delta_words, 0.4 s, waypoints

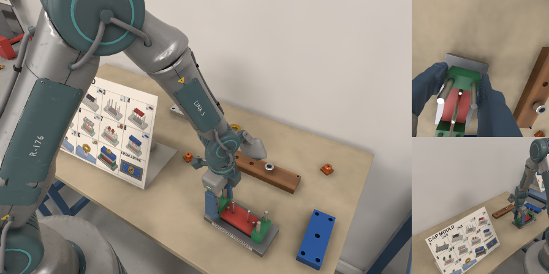R 17 703 495, 6 99 8, 61 -10 78, 58. Base. Camera 758, -4 69 72, 100 6 0

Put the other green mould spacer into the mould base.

R right 0 tipaway 0 open 13 B500500500
